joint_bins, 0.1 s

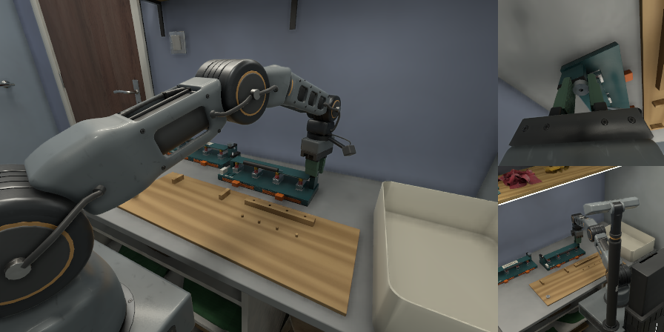R joints 17 62 45 0 73 91, 659 -181 86, 0 0 -100, -95 31 0, 24. Torso joints 438. Base. Camera 11 -287 377, 81 42 -41, 46 -89 1

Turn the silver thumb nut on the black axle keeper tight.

128 129 125 128 129 171 51 128 128 128 128
